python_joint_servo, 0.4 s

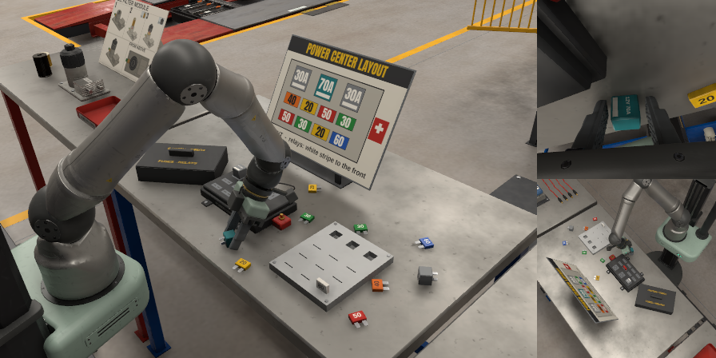R joints 64 41 42 120 -23 62 30, 329 -150 15, -42 27 -87, -56 -83 1, 40. Torso joints 520. Base. Camera -341 -796 767, 66 52 -54, 59 -80 -5
arm.servo_j([1.112, 0.711, 0.740, 2.094, -0.407, 1.075, 0.516])
arm.gripper.move(0.040)
torso.move(0.520)
base.move(0.000, 0.000, 0.000)

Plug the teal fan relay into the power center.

arm.servo_j([1.112, 0.713, 0.739, 2.095, -0.408, 1.073, 0.515])
arm.gripper.move(0.000)
